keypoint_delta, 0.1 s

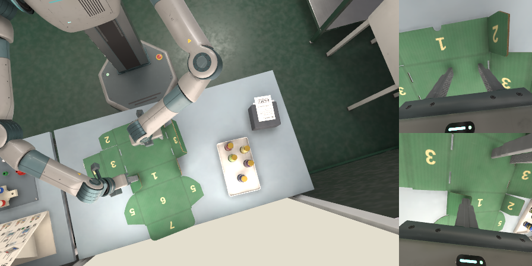R -292 1082 -44, 34 93 12, 88 -36 32, 0. L -222 1117 136, 0 100 0, 94 0 34, 72. Base. Camera 1132, 0 99 15, 100 0 0

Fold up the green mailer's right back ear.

R475456534468506491470512491 L501515501505499501496500500 B500500500
